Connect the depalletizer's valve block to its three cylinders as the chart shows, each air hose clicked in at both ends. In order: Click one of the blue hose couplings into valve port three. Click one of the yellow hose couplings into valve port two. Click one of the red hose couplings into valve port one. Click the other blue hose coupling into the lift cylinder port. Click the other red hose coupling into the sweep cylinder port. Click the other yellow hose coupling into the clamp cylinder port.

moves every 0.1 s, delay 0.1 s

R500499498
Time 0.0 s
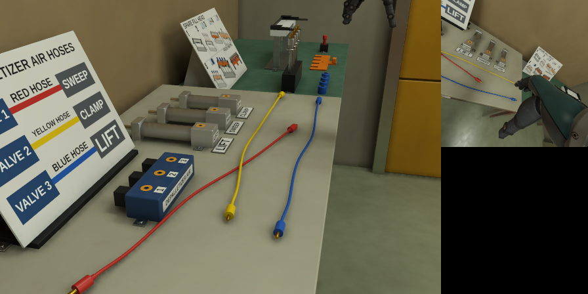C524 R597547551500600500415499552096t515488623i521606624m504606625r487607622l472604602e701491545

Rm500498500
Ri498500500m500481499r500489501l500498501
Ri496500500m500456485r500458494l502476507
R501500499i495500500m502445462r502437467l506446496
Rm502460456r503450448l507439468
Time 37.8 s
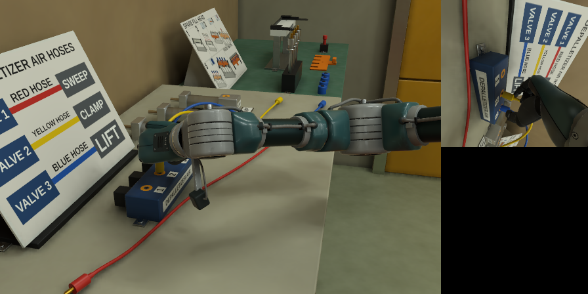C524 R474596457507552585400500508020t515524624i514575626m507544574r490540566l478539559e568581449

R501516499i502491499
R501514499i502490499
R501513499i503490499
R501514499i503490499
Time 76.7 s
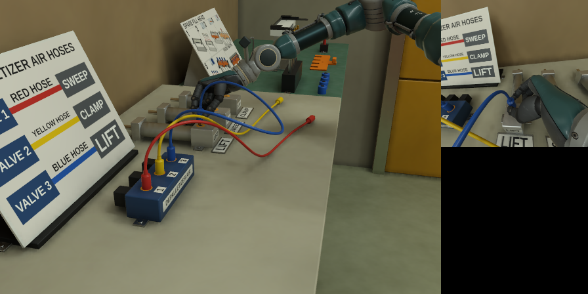C524 R488598525463568436412496547004t515534624i516560625m507545562r490543556l478542551e604539555

Rt504522492i504479492
Rt504525490i504476490
Rt504526489i504474488
Rt504529488i504472487
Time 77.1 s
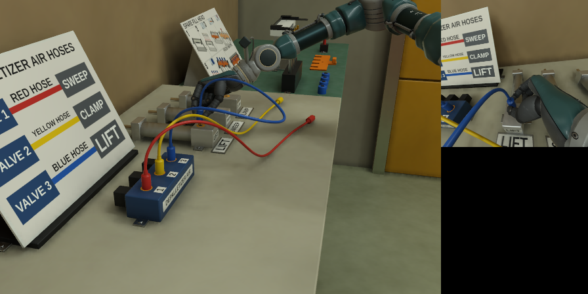C524 R488598525463568437412496547004t515534624i515560625m507545562r490543556l478542551e604539555

hold
hold
hold
hold
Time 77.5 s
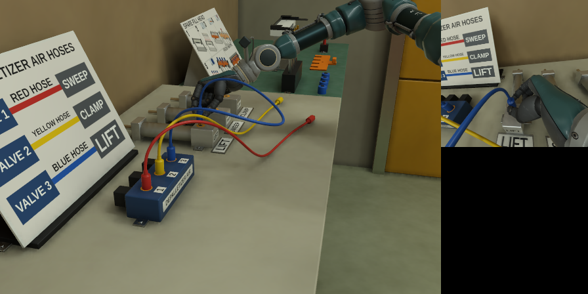C524 R488598525463568437412496547004t515534624i516560625m507545562r490543556l478542551e604539555

hold
hold
R501497498
R500494499
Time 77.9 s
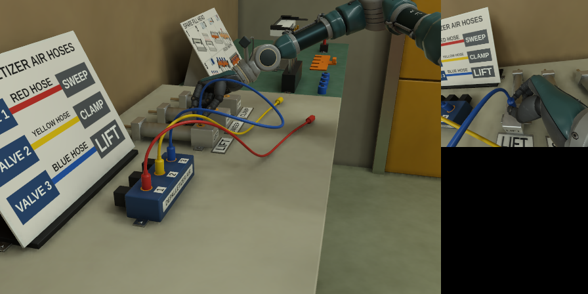C524 R488598525463568437412497547004t515534624i516560625m507545562r490543556l478542551e605539555

R500494499t505526489i504475489
R500495498t504518494i503483494
Rt504513496i501487496
hold
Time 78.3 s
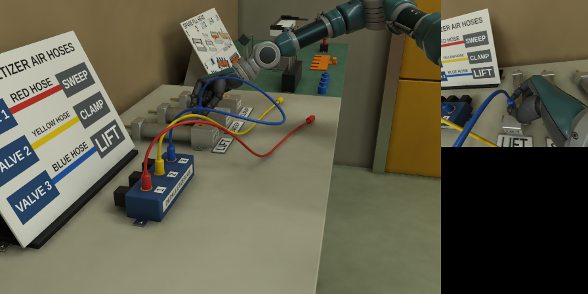C524 R488596525463568437412497547005t516534624i517561626m507545562r490543556l478542551e605539555

Ri501486495
hold
hold
hold
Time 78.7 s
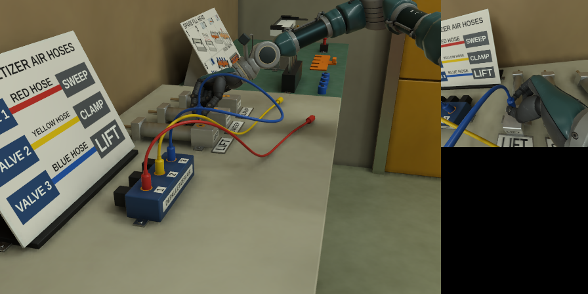C524 R488596525463568437412497547005t517533624i516560625m507545562r490543556l478542551e605539555

hold
hold
hold
Rt501514496
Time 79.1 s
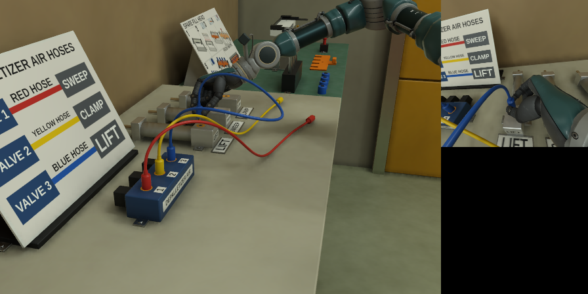C524 R488596525463568437412497547005t517533624i516560625m507545562r490543556l478542551e605539555

hold
hold
hold
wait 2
R502500498500500499500
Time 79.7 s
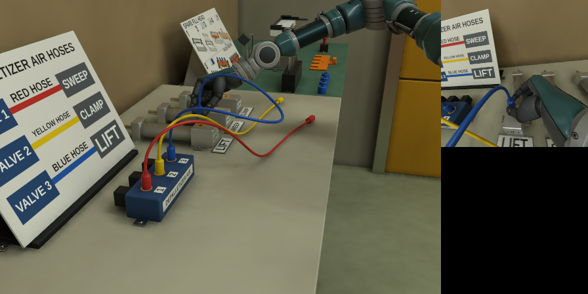C524 R488596525463568436412497547005t517533625i516560625m507545562r490543556l478542551e605539555

R502501497e500506501
R501502497500500499500e502510502
R501504497
R501504498
